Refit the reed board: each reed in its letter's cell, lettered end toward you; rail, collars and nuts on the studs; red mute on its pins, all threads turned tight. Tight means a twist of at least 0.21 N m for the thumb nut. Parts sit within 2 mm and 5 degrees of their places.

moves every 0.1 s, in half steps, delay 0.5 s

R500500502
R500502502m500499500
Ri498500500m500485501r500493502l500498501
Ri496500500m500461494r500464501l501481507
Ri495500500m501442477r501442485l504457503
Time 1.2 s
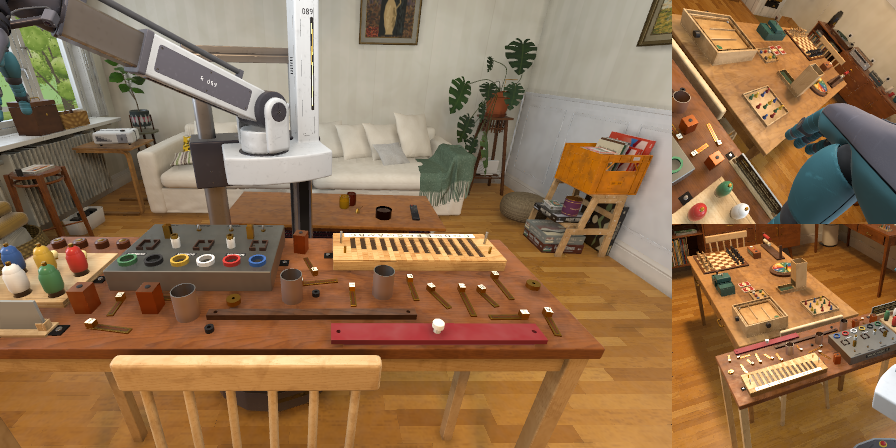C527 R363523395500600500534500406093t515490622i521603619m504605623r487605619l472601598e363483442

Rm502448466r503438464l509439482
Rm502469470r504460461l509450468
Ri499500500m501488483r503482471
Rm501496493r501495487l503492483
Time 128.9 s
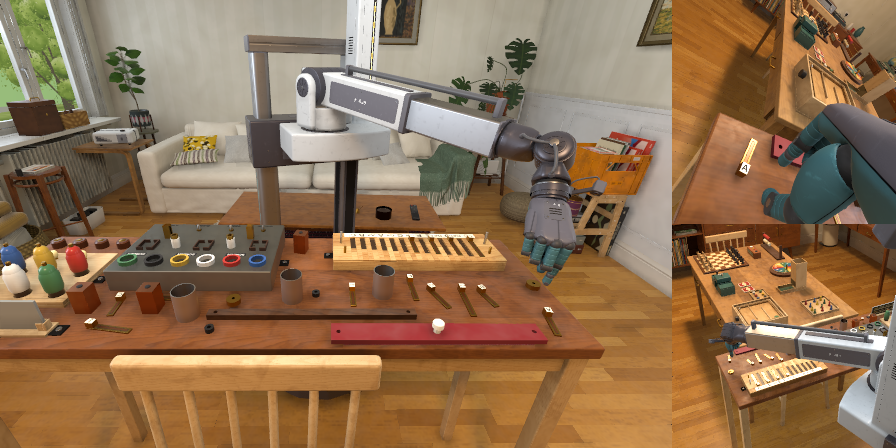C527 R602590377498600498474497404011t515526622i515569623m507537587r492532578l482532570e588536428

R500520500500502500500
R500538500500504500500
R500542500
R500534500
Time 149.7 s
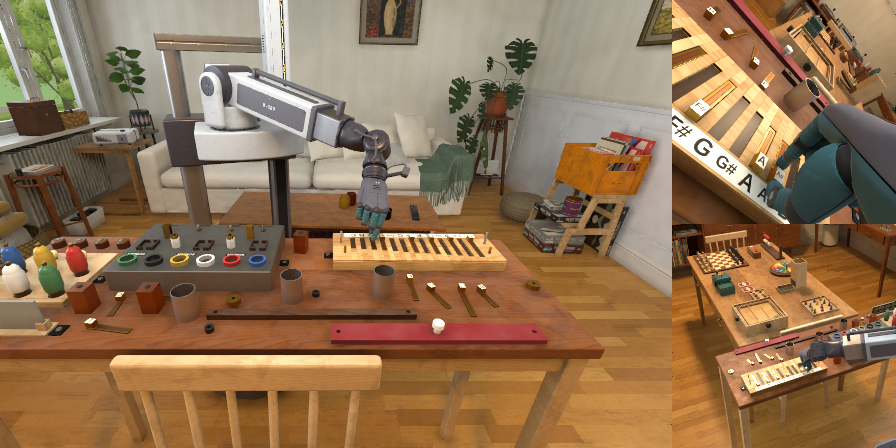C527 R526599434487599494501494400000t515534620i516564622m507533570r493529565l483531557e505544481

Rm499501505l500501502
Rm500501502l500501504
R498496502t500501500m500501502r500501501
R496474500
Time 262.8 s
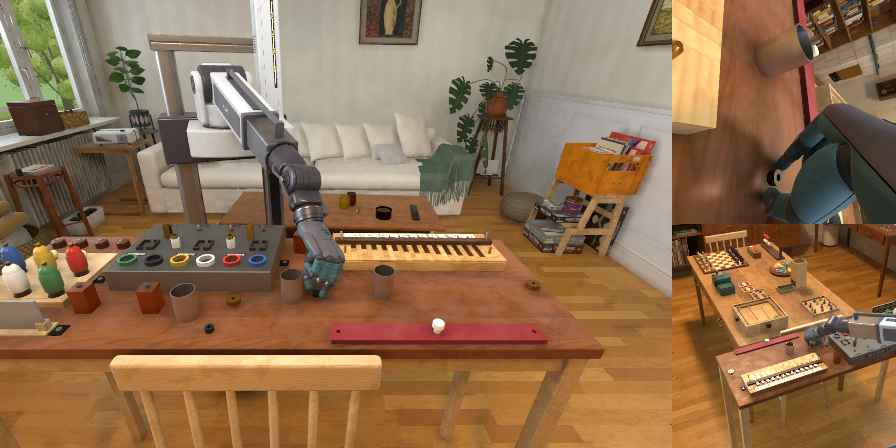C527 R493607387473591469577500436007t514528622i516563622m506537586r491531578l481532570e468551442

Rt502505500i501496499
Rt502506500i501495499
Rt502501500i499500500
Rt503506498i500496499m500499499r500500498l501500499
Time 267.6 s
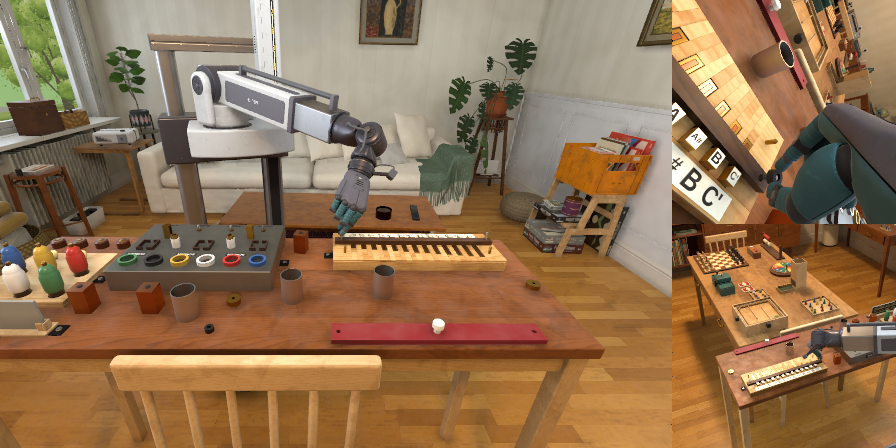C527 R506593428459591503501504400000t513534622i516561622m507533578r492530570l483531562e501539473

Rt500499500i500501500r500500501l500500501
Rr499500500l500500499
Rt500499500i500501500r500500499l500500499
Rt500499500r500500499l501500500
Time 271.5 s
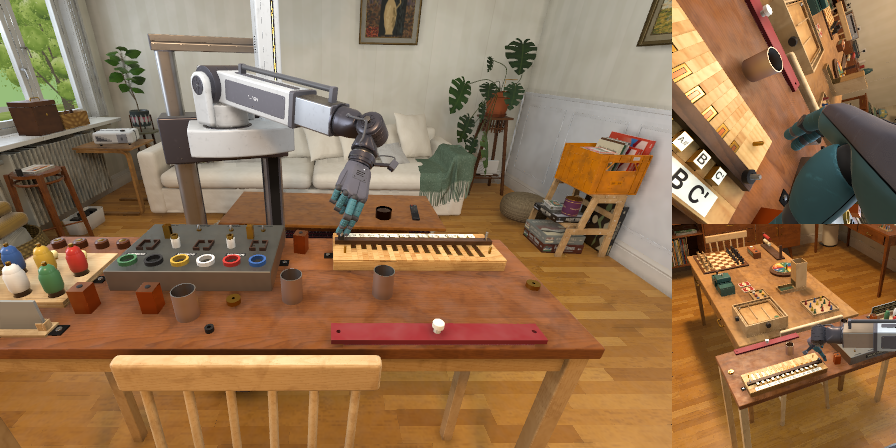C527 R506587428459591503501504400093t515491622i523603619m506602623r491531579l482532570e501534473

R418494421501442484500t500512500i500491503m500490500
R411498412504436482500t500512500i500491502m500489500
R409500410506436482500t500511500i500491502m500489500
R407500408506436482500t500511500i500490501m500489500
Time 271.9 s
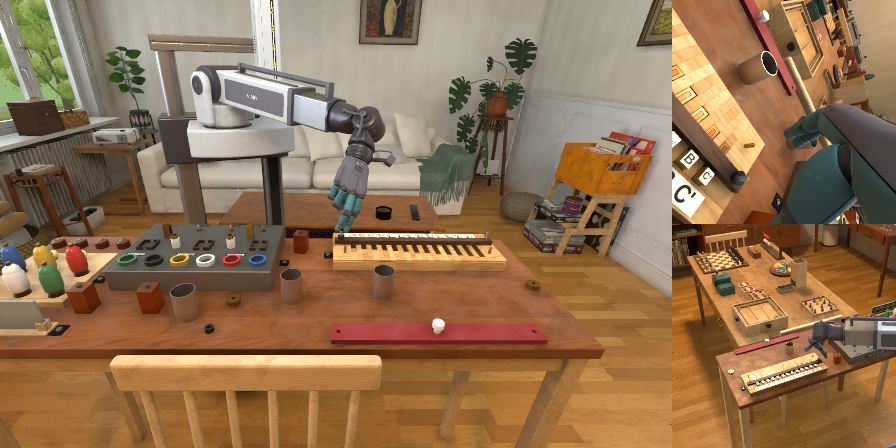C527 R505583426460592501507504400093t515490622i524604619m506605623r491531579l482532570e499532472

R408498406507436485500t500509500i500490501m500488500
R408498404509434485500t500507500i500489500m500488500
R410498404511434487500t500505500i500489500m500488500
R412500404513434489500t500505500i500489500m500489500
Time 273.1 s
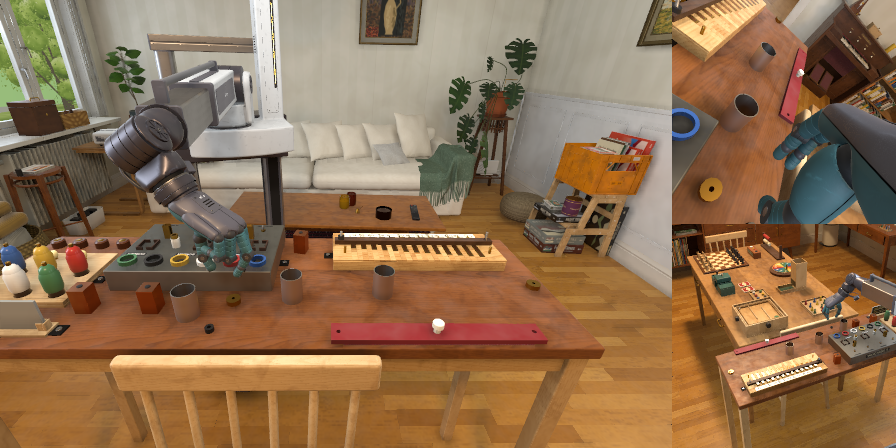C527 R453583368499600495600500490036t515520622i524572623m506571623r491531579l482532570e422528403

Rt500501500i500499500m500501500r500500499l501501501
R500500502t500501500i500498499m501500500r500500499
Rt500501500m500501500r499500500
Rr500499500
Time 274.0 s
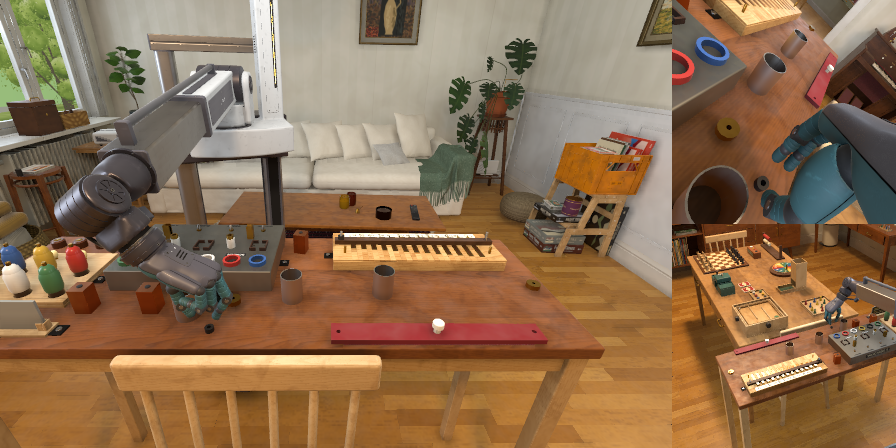C527 R447598360500600500600500509028t515525622i524568623m506569623r491532578l482532570e415542383

R500520502
hold
hold
hold
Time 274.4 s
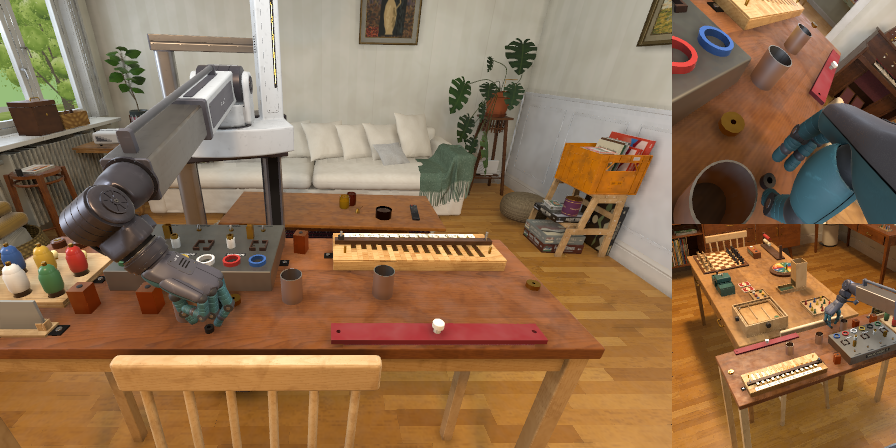C527 R447603360500600500600500509028t515526622i524569623m506569623r491531579l482532571e415546383

Rt500501500m500499500
Rt500504500i500497500m500495500
hold
Ri500496500m500495500
Rt500505500i500496500m500495500
Ri500496500m500495500
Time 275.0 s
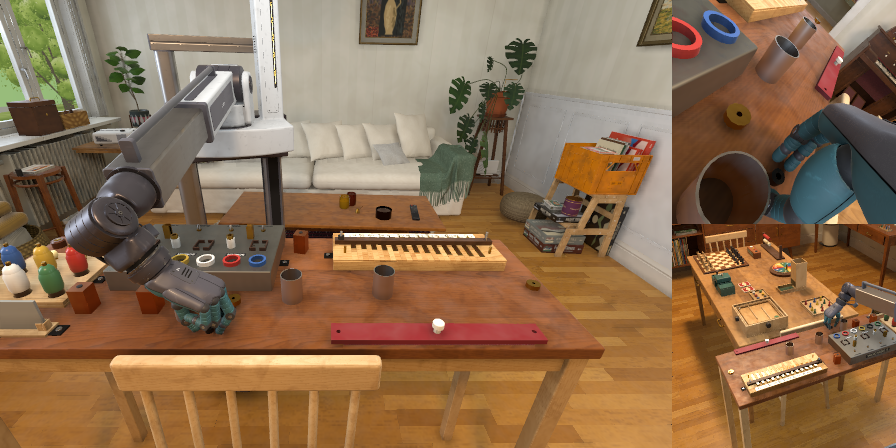C527 R447606360500600500600500509028t515526622i524569623m506569623r491531579l482532571e415550383

Rt500505500i500496500m500495500
Rt500506500i500496500m500495500
Rt500506500i500496499m500495500
Rt500506500i500496499m500495500
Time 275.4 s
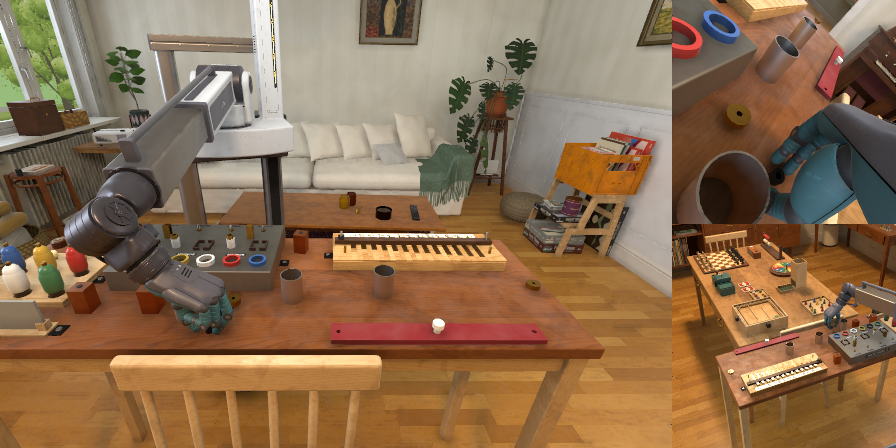C527 R447606360500600500600500509022t515527622i524566623m506563623r491531579l482532571e415549383

Rt500507499m500495500
Rt500502499i500501500m501500500
Ri500501500m500501499
Rm500501499
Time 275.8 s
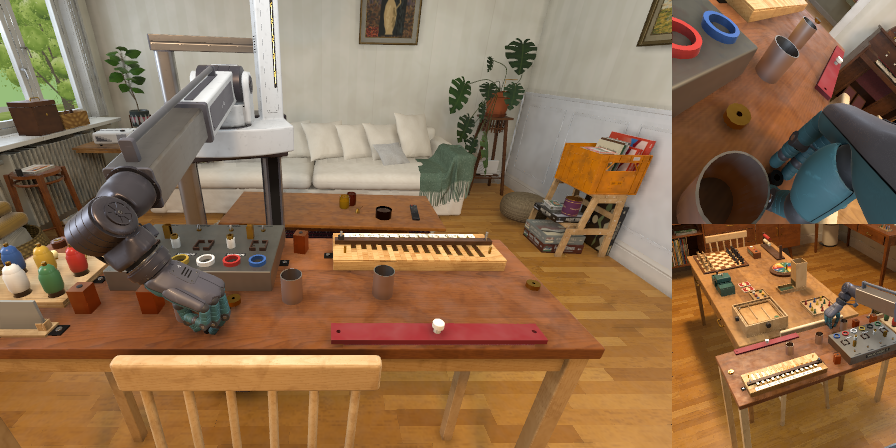C527 R447606360500600500600500509014t515530622i524561623m506557623r491531579l482532571e416549382

hold
Ri500501501
Rt500506499i500504501m500498499l500500499
Rt500510497i499501500m500496498r500499496l501499497
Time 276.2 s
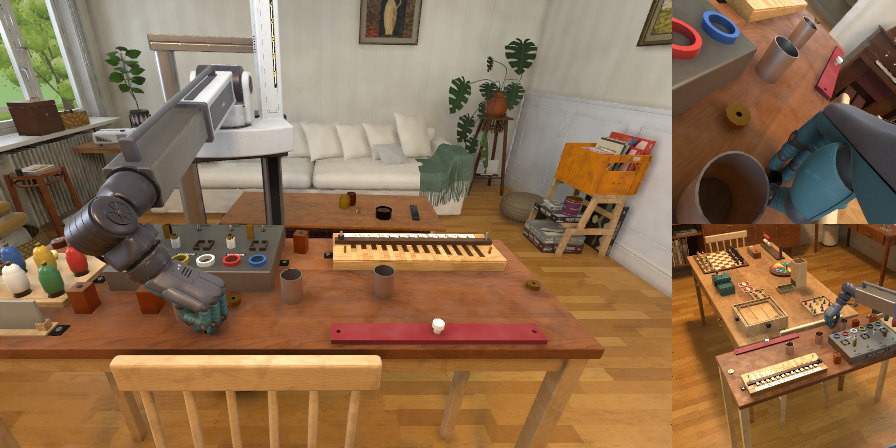C527 R447606360500600500600500509010t516532623i524559622m506555623r491531579l482532571e416549382

Rl502499496
Rm500495499r500499496
Rt500507498i500499500m499495498r500499496l502499496
Rm499496499r500499496l501499496
Rr500499496l501499496
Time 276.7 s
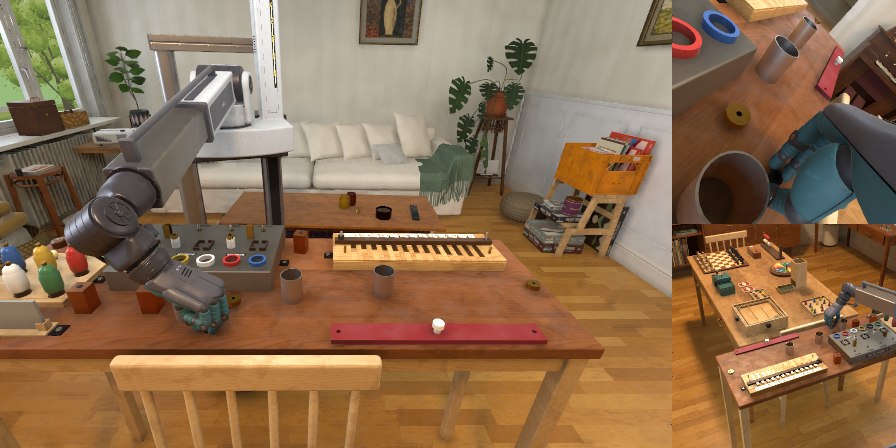C527 R447606360500600500600500509012t516532622i524561622m506556623r491531579l482532570e416549382

R498498502m500496498r500499496l501500497
R498478502r500499496l501500498
R502452502t499505499r500499496l500501498
R517422509500504500500t498503499m500496498r500500497l500501500
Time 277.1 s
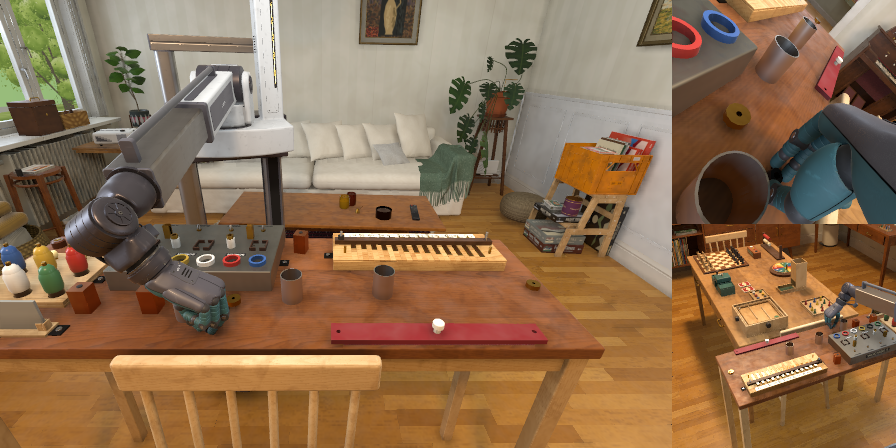C527 R447606360500600500600500509008t516535621i523561622m506555623r491530575l483531566e416550383

R537410519500506500500
R566426532500510500500i500501500m500497499r500501499l500500502
R591452542500516500500t499504499l500500503
R606478549500518500500r500501500
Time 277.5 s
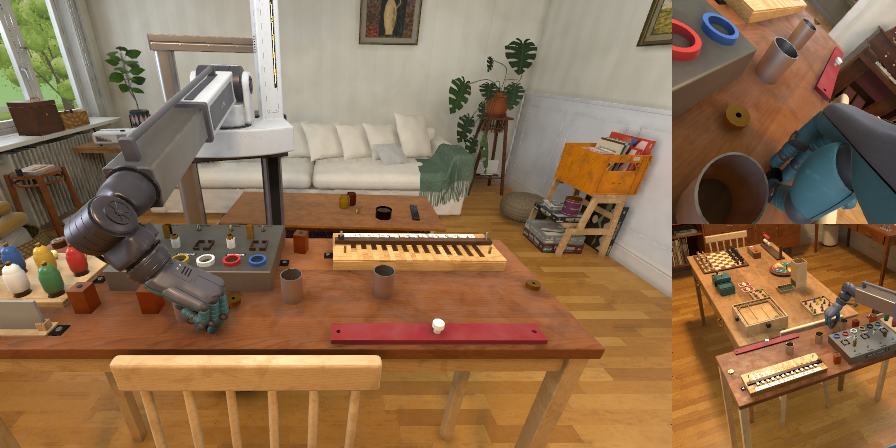C527 R447605360500600500600500509008t516535621i523561623m506555623r492529571l484530561e415548383

R608492551500518500500
R610500551500518498500t499503499
R612500554500518498500m500496498
R608500551498518498500
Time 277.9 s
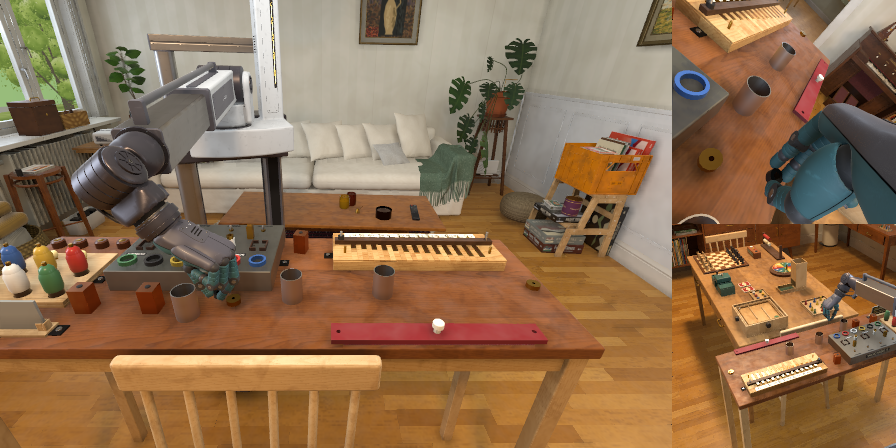C527 R455588364500600500600500504009t516534622i523561622m506555623r492529569l483531560e422534388

R610500551498518500500
R610502551500518500500t499505499i500499500
R608502551500518498500t499504499
R608500551498518498500t500505499r500500498
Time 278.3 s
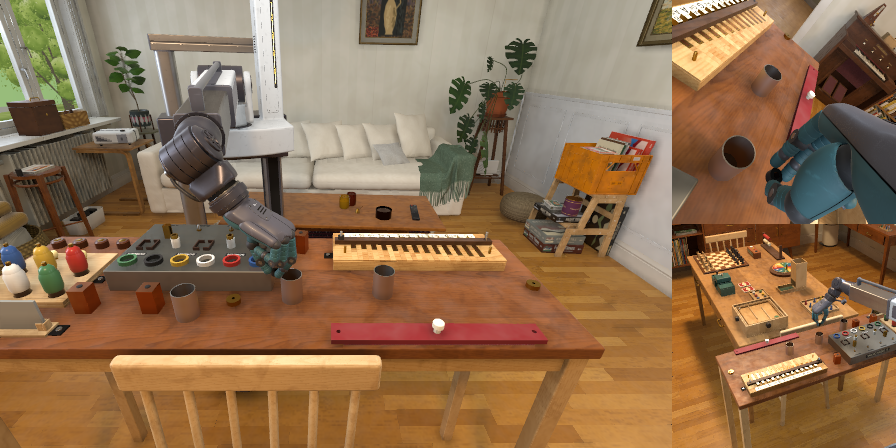C527 R479585375499600500600501490009t516535622i523562623m506556623r492530570l483531562e442531402

R610500553498518498500t500506498i500499500m499495498l501500500
R610500551500518498500t500507498m499494498r500500497l501500499
R608500551500518498500i500498500r500499496l501500498
R608500551498518500500t499507498
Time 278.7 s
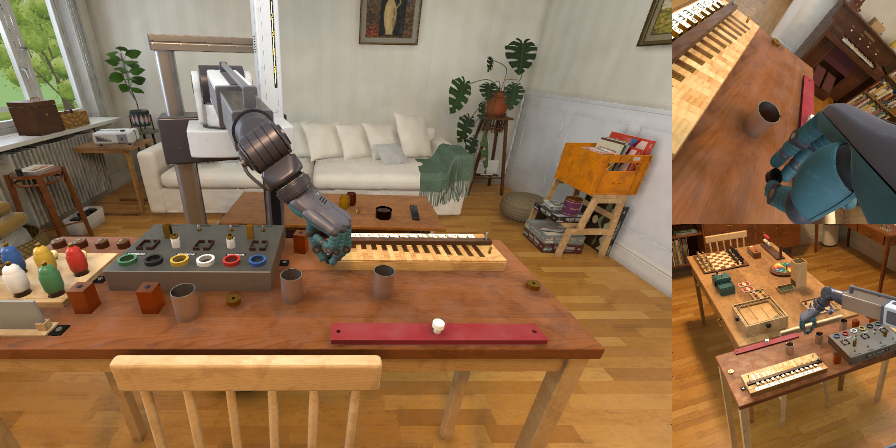C527 R503585386499600500597501477010t515534622i523562623m507556623r492530570l483531562e462531415

R608500551498518500500m500494497r500500496l501500499
R610498551500518498500t499506498r500500498
R610498551500518498500t499507498
R610500551500518498500r499500498
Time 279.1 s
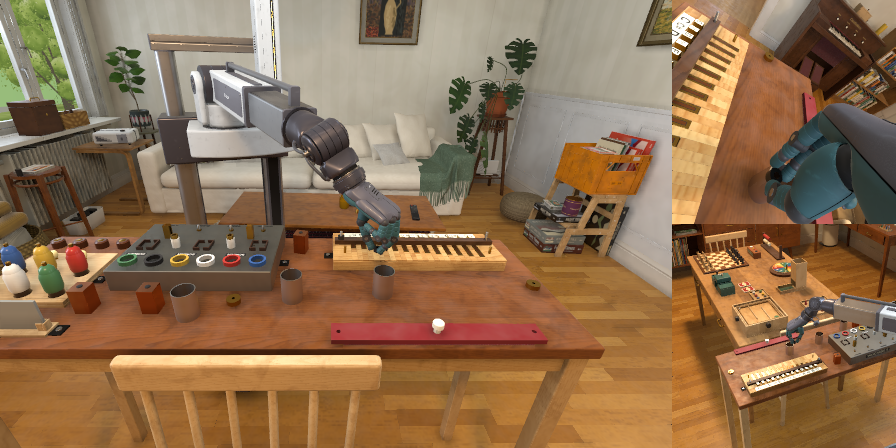C527 R527585397499600500593501464008t516535622i523561623m506555623r492530569l483531562e483531428

R608500551500518498500
R608500551498518498500
R608500553498518500500
R604500551500518500500
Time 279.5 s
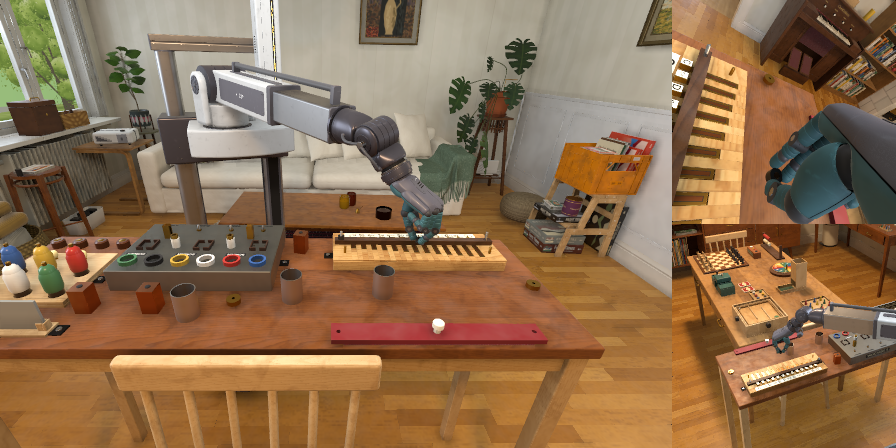C527 R550585408499600500587501451008t516535622i523561622m506555623r492529566l483531559e505531440

R594500546500516498500
R568510532500512498500
R537520519
R513516509500502498500
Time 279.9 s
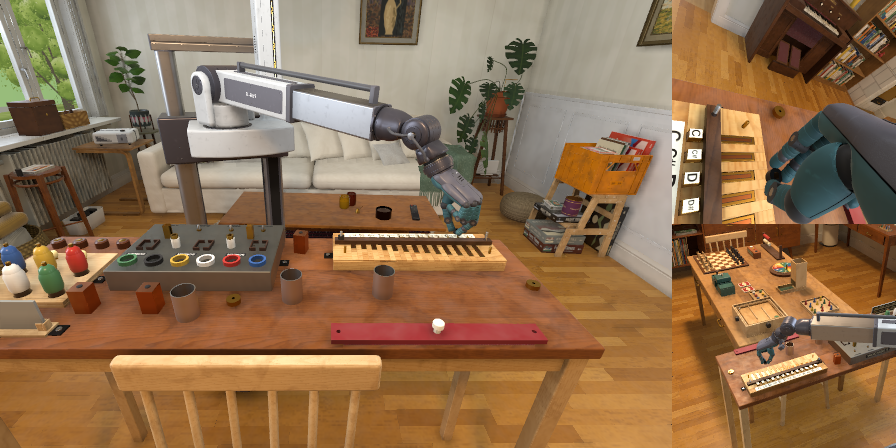C527 R575585419500600500580500440008t516535622i523560622m506555623r492529566l483531559e528531451

Rt498505498i499500500m500495498r500500499
Rr499500500l501500502
Rr500500501l501500503
R496500502
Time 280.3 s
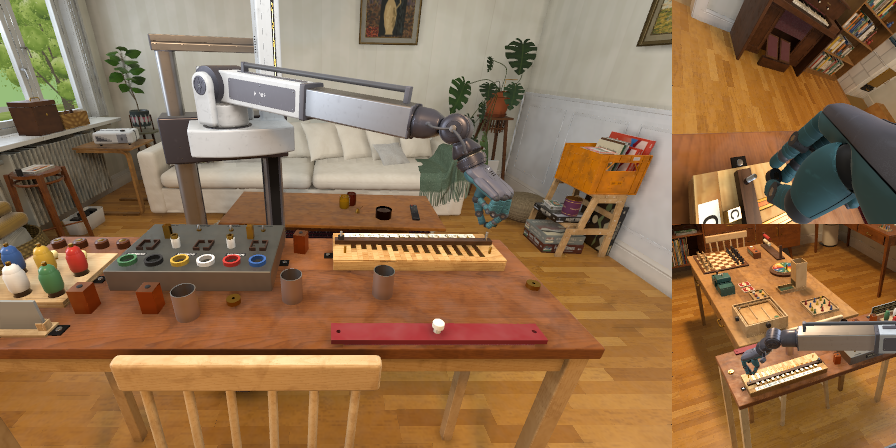C527 R594586428499600500572500431008t516535622i523560622m506555623r492529566l483531559e548532461

R494506505498500500500
R491510509496500502500
R493510507
R496506502
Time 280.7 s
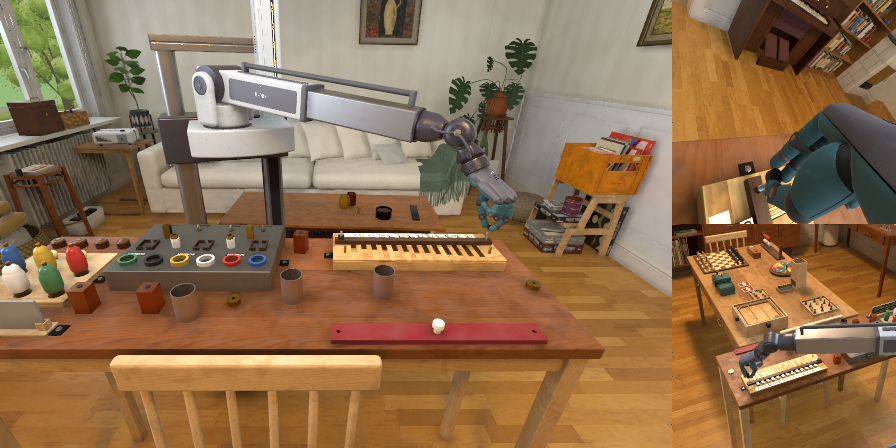C527 R596588429500600500572500430008t516535622i523561623m506555623r492529567l483531559e550534462

R498504498
R498504498
R498504500
R498504502
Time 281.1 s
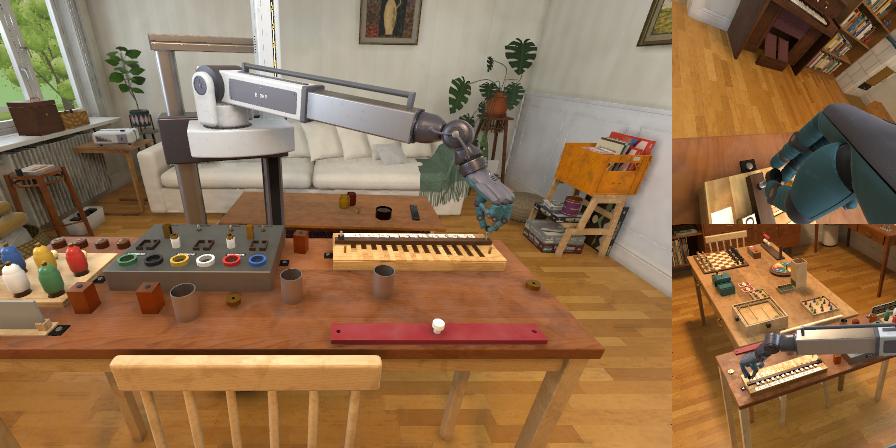C527 R596589430500600499572499430009t515534622i523561623m507555623r492529568l483530561e549535463

R498504502
R498504502
hold
hold
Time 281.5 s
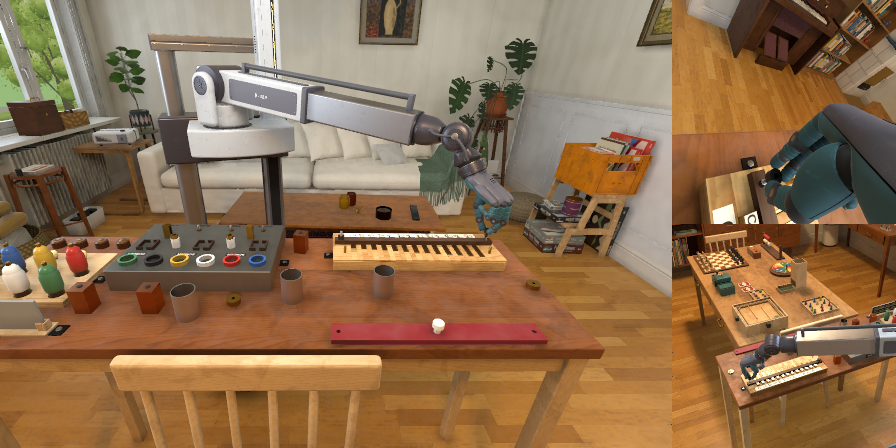C527 R595591430499600498572499430009t515534622i523561623m507555623r492529568l483530561e549536463

hold
hold
hold
hold
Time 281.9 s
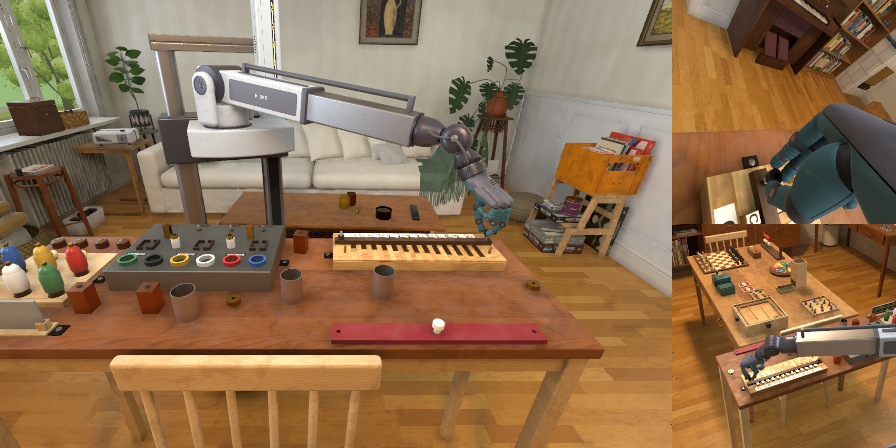C527 R595592430499600498572499430009t515534622i523561623m507555623r492529568l483530561e549537463

R498498502
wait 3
R498510502
R498518502
R498516502
R500510504
R500508504
R498506502t500504499i501500500m499496498r499500500
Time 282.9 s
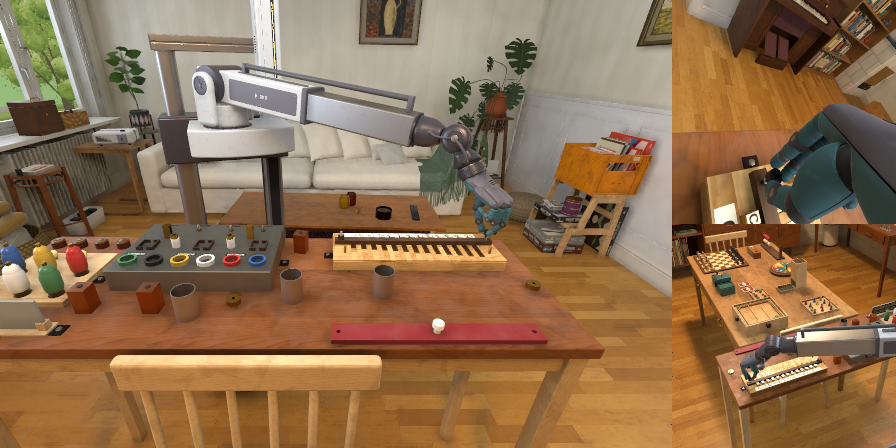C527 R595592430499600498572499430009t515534622i523561623m507555623r492529568l483530561e549537463

Rt500501500m500499500r499500500l500500501
Rt500499500i500501500m500501500r500500499l500500499
Rr500500499l500500499
Ri499502500l501500500
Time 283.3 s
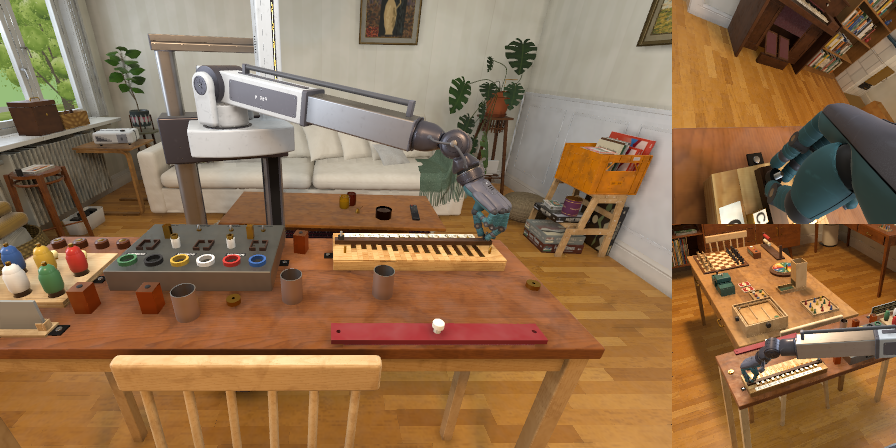C527 R595595430499600498572499430009t515534622i523561623m507555623r492529568l483530561e549540463

Rt500499500m500501500
Rt500497500i500503501m500503500
Rt500494499i500506500m500510499r500500503l500500502
Ri501507500m500511499l500501504
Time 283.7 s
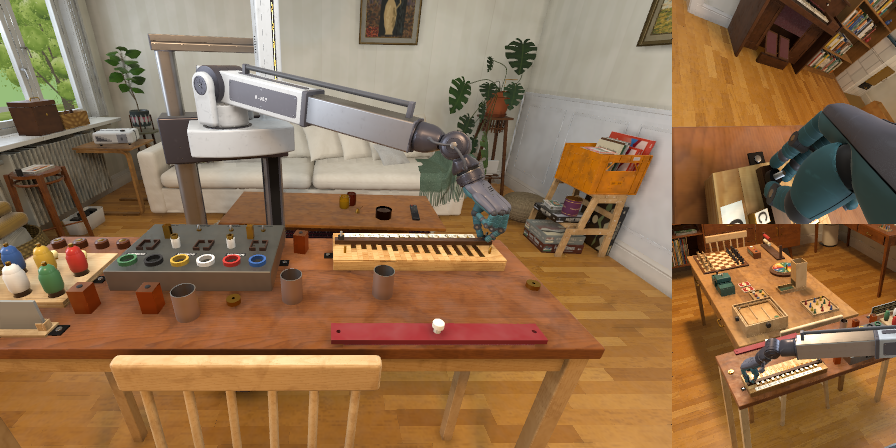C527 R595596430499600498572499430011t515533622i523561623m506556623r492529569l482530561e549541463

Rt500496500i501504500r500501503l500501505
Rt500499500i501501499r500501503
Rr500501503
Rr499501504l500501502
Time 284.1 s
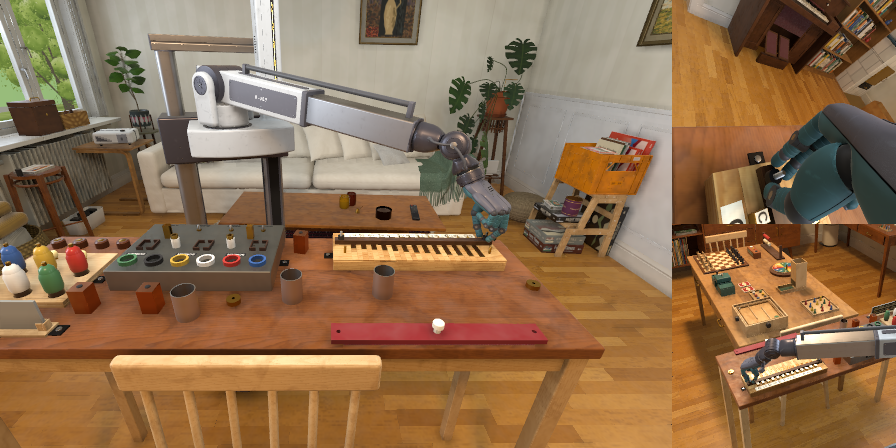C527 R595596430499600498572499430015t515531622i523564623m506559623r492529569l483530561e549541463

Rl500501502
Rr499501503l500501502
Rl500501504
hold
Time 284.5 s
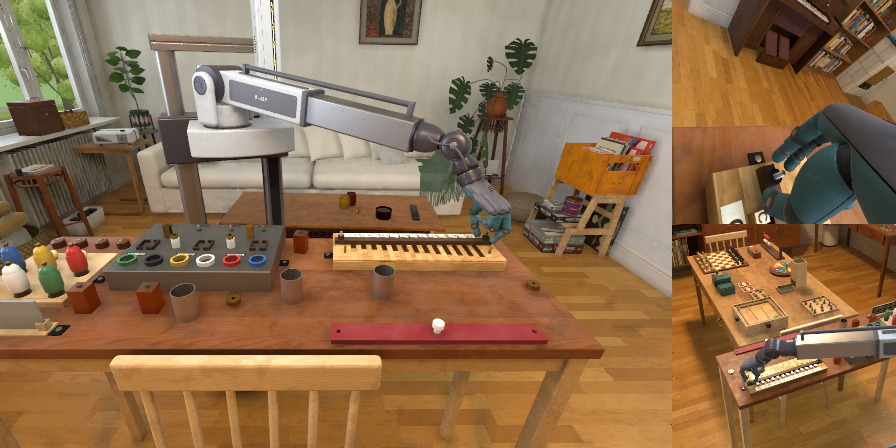C527 R595596430499600498572499430027t515527622i524568623m507568622r492530573l482531565e549541463

R498496502
R494474499
R484452497t500497500i500503500m500503500
R445456483500494498500t500493500i500506500m500506500
R406474470500488500500
R383490462500486500500
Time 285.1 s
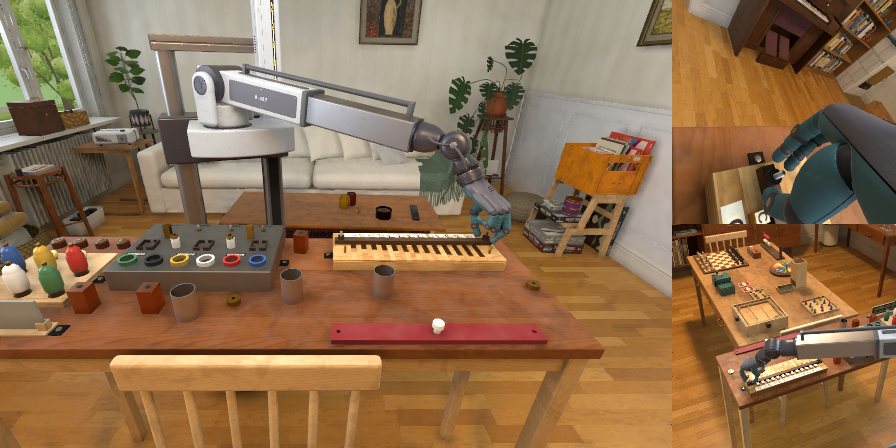C527 R595595430499600498572499430026t515527622i524568622m507569622r491532578l482532569e549541463

R377496459500486500500
R375500459500486500500
R377500459502486500500
R375500457502486500500
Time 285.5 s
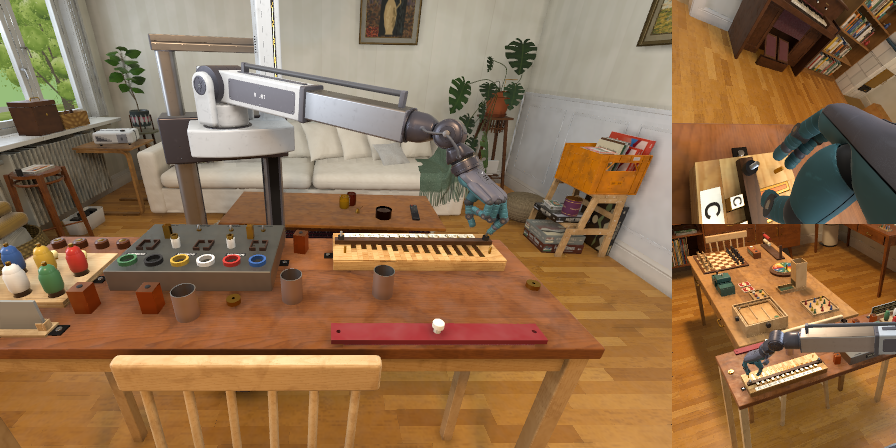C527 R588588427500600498574499433034t515523622i524572623m507573622r491532578l482532570e544534461

R377500459500486502500
R375500459500486502500
R377500459500486502500
R375500457502484500500
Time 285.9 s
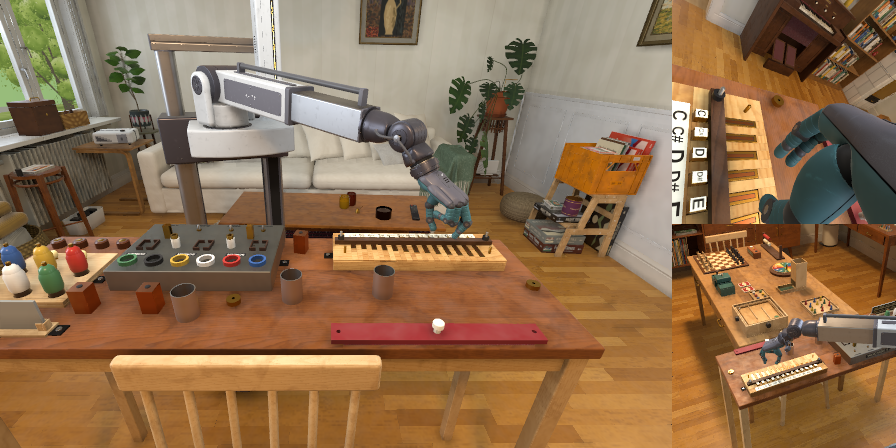C527 R562587418500600498581499441039t515520622i524574622m507575622r491532578l482532570e519533453

R375500457502484500500
R375500457500486502500
R377500459500486502500
R377500459500486502500
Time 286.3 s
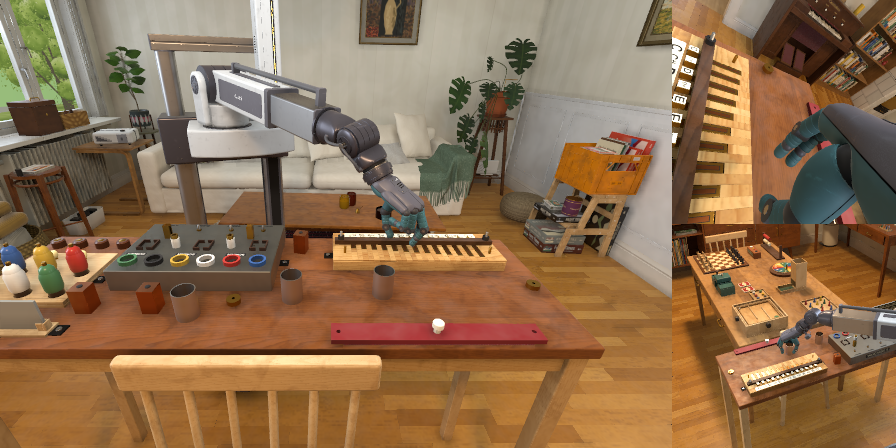C527 R535587408500600499586499450039t515520622i524574622m507575622r491532578l482532570e494533444

R375502459502486502500
R375502457502486500500
R375500457500486500500
R375500457500484502500
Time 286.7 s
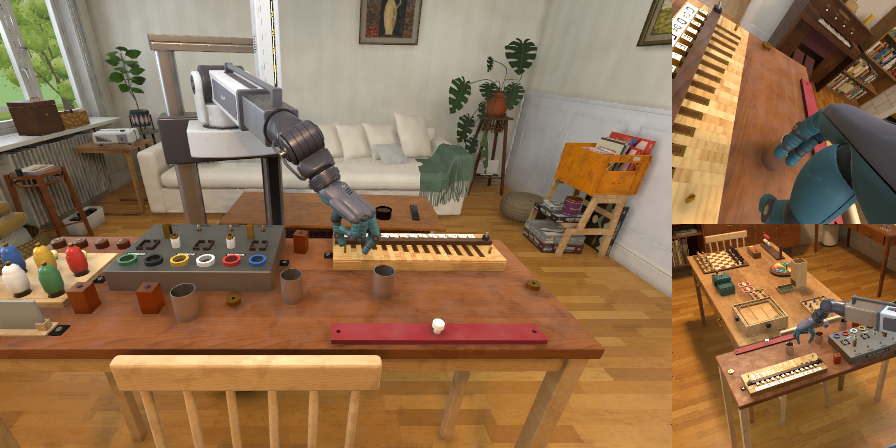C527 R509587399501600499592499460039t515520622i524574622m507575622r491532578l482532570e470533434

R379504460502486502500
R387518462502488502500
R400532467500488502500
R436544478500492502500
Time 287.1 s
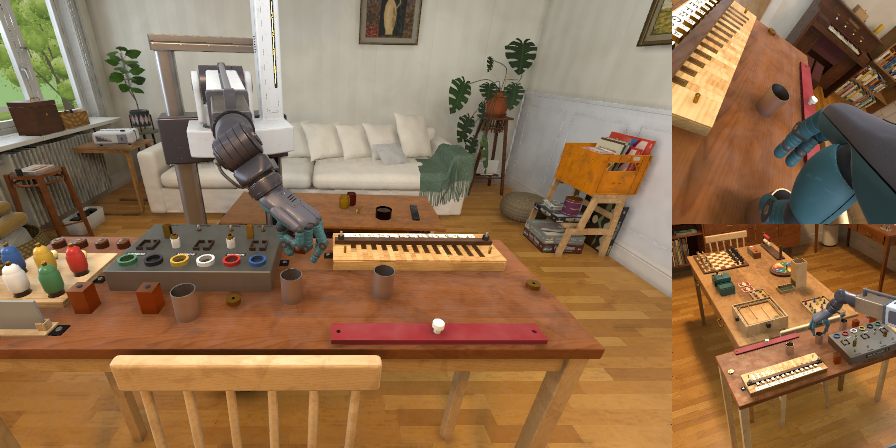C527 R483587389501600500595499470039t515520622i524574622m507575622r491532578l482532570e447533424

R473548492
R494532499
R500512502
hold
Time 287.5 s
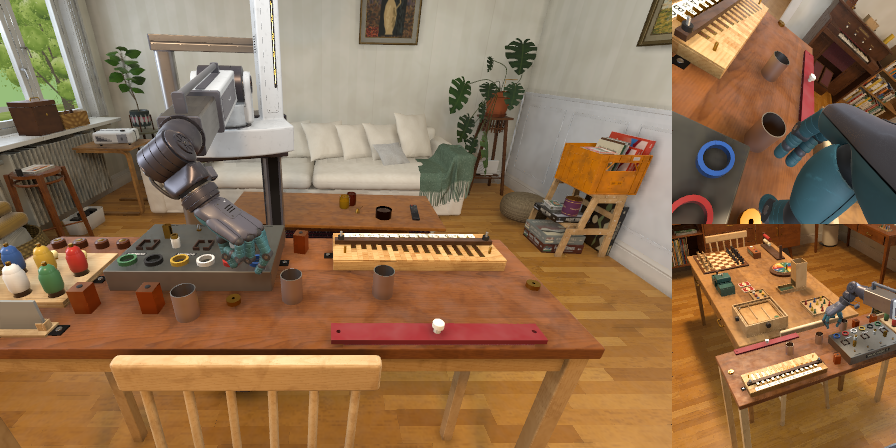C527 R458589381501600500598499480039t515520622i524574622m507575622r491532578l482532570e426534413

hold
hold
hold
R500520502
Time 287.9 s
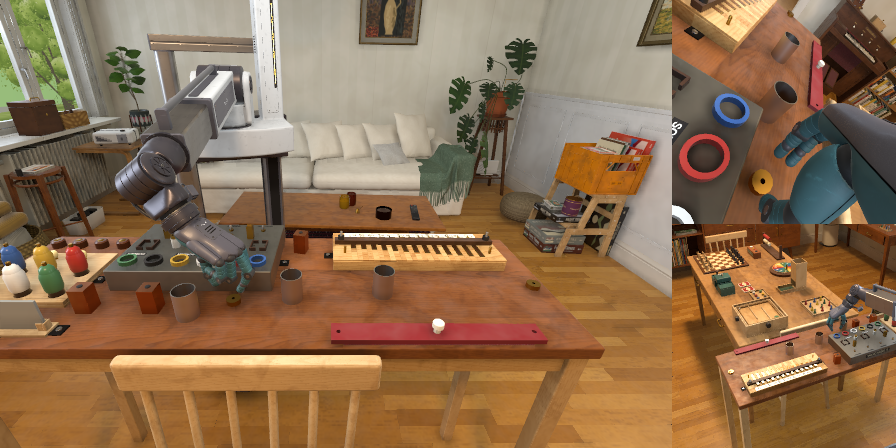C527 R452597378500600500598500482039t515520622i524574622m507575622r491532578l482532570e419541408

R502538502
R502542502
R500534502
R498520502
R498506502
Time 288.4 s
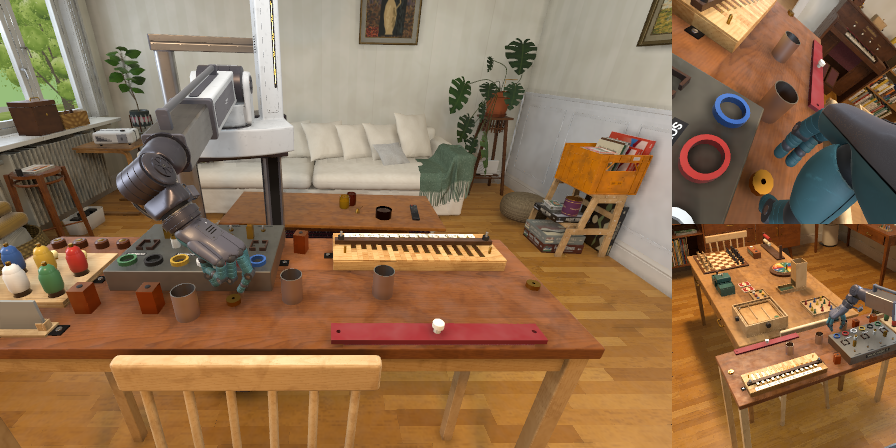C527 R452597378500600500598500482039t515520622i524574622m507575622r491532578l482532570e419541408

hold
Rt500501500m500499500
Rt500505500i500497500m500496500
hold
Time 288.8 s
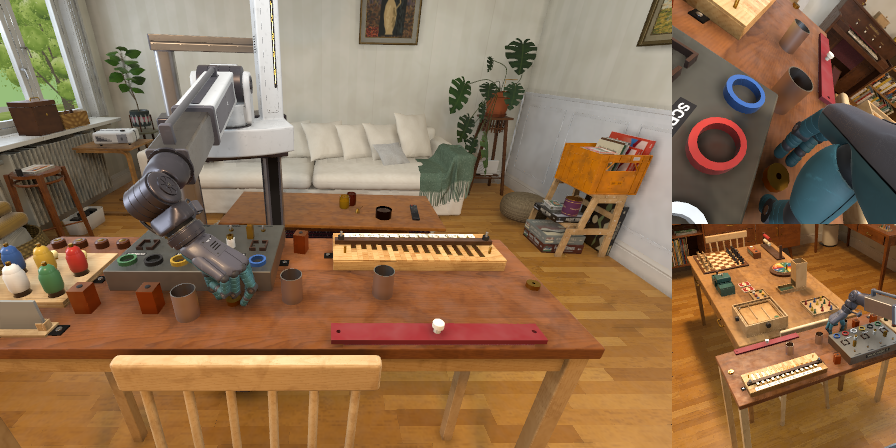C527 R452606379500600500598500482039t515520622i524574622m507575622r491532578l482532570e419548408

Rm500496500
Rt500503500i500498500m500496500
Rt500503500m500496500
Rt500503500i500498500m500496500
Rt500503500i500498500m500496500
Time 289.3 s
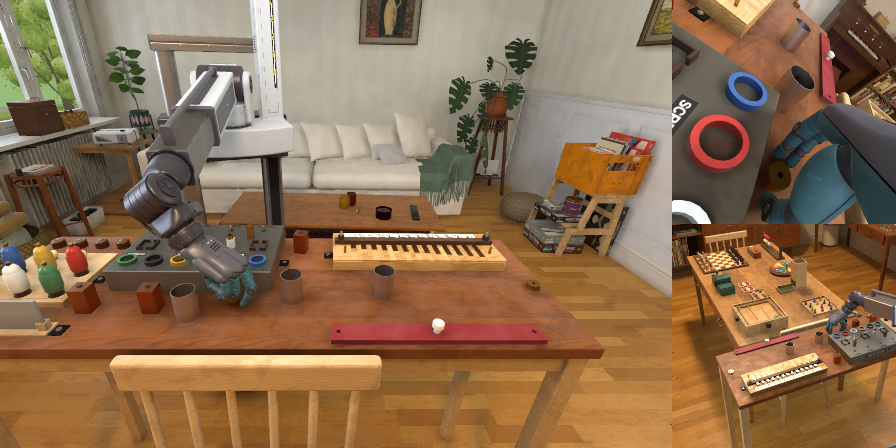C527 R452606379500600500598500482035t515523622i524573623m507572622r491532578l482532570e419549408

Rt500503500m500496500
Rt500504500i500498500m500501500
Rt499499500
Ri500498501
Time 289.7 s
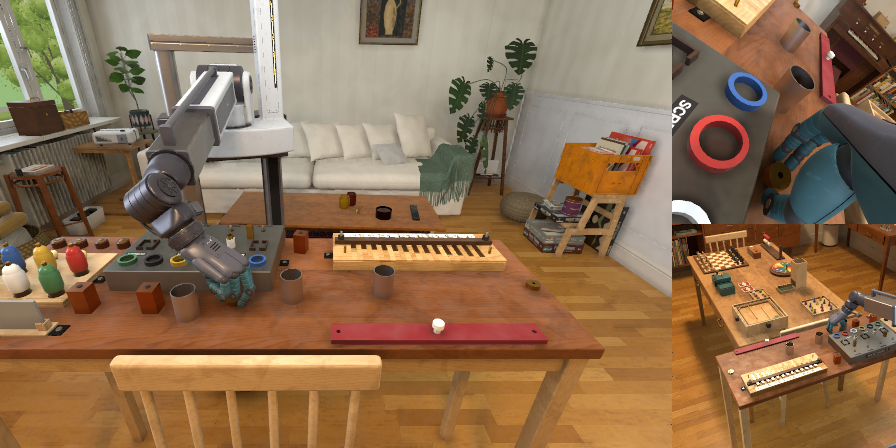C527 R452606379500600500598500482027t515527622i524570622m506568622r491532578l482532570e419549408

hold
Rt500499500i500496500
Ri500493499
Ri500492499
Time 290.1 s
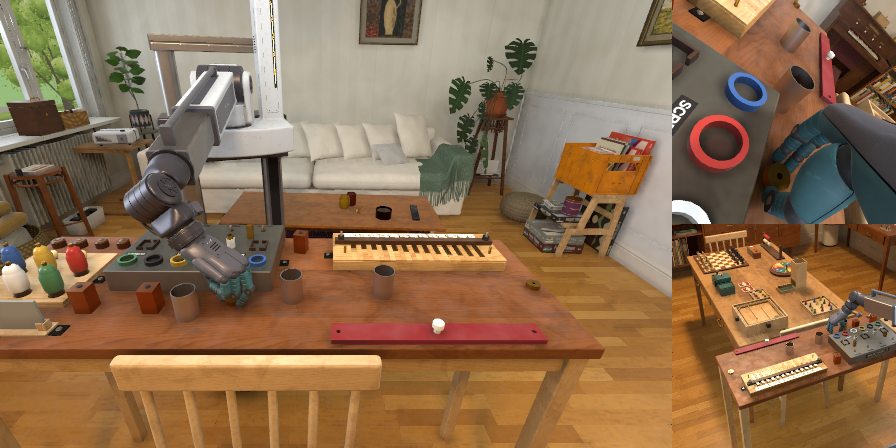C527 R452606379500600500598500482024t516529622i524568622m507567623r491532578l482532570e419549408

Rt500501500i500498500
Rt501507499m500498500r500499498
Rt501510498i499499500m500497499r501499496l501499497
Ri499497499m500496499l501499496
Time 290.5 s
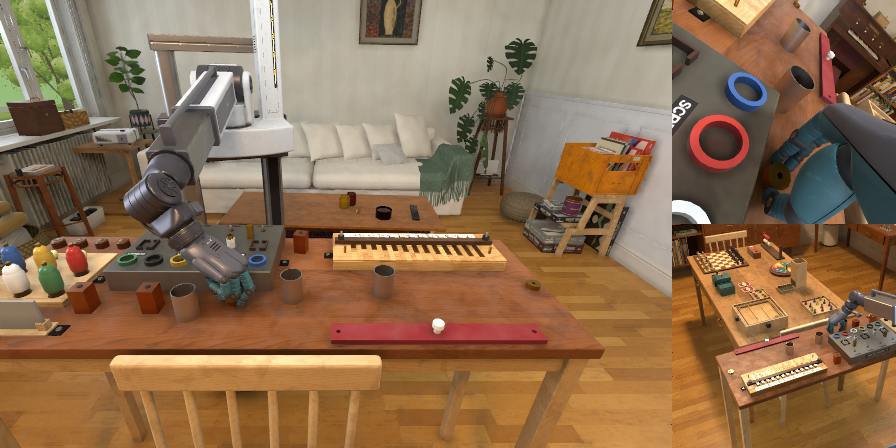C527 R452606379500600500598500482025t515527622i524565623m507567623r491532578l482532570e419549408

Ri499494499r500499496
Rt501508498i499493499m500496499r500499496l501499496
Rr500499496l501500496
R498496502r500499496
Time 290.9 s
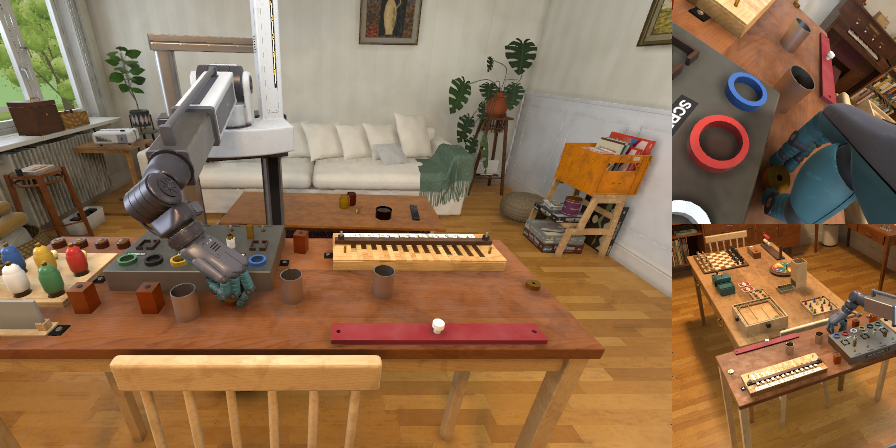C527 R452606379500600500598500482022t515528622i524563623m507566623r491531578l482532570e419549408

R498476502r500499496l501500496
R502450504500496500500t501509497r500499496l501500496
R515422515500488500500
R532410531500478500500i499495499r500499496
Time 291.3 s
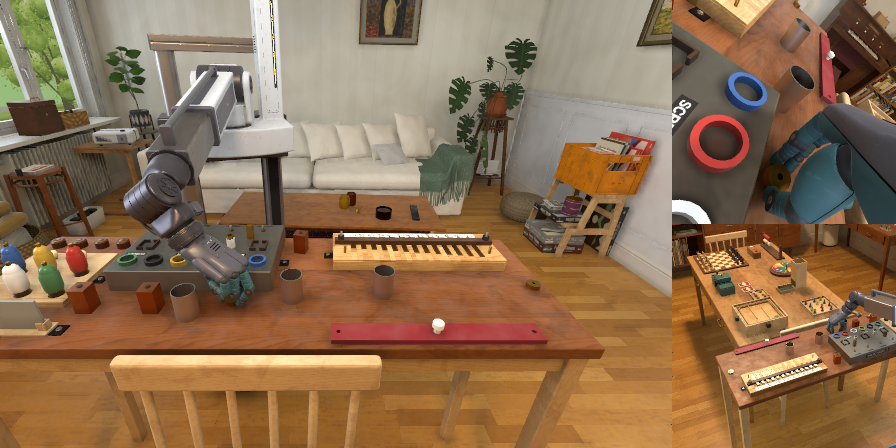C527 R452606379500600500598500482020t515529622i524563623m507565622r492530573l483531564e419549408

R556428553500464500500t502510497r500500496l500500499
R576456573500450498500t502512497i499494499m499496499r500500496l500500499
R585480581502442498500t502513496i499493498
R589496584502440500500r500500497
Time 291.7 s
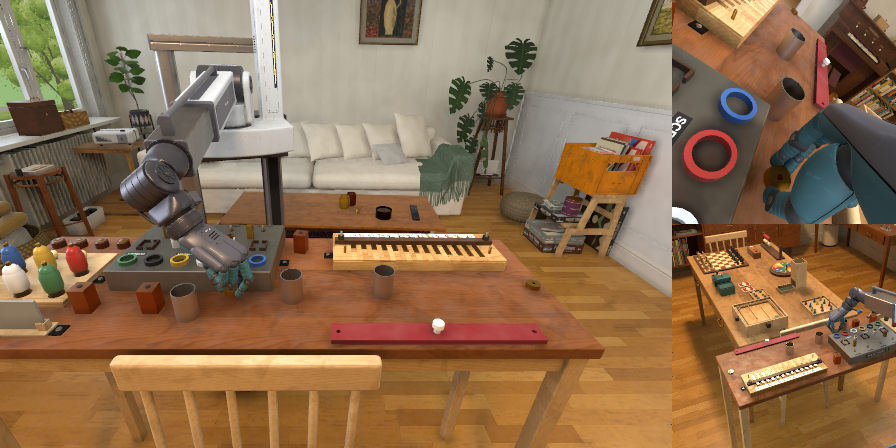C527 R453598379500600500599500484020t515529622i524562623m507565622r492529569l484531559e420544408

R591502586502440500500m500495498
R591502588502438498500
R591500586502438498500
R591502584500440498500
